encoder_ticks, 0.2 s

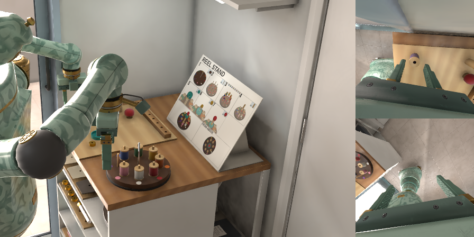R joints 130 43 -93 114 -101 121 -149, 375 -168 366, 0 0 -100, 0 -100 0, 110. L joints 91 118 -106 99 112 -82 109, 184 648 76, 1 1 -100, 97 26 1, 48. Torso joints 354. Base. Camera 453 -1327 1086, 6 88 -47, 100 -5 5
3522,2532,993,3343,900,3427,356,110,3086,3389,842,3172,3327,1118,3288,48,354,0,0,2048

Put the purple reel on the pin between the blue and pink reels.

3522,2531,993,3343,900,3427,356,110,3089,3384,825,3166,3319,1136,3281,48,354,0,0,2048
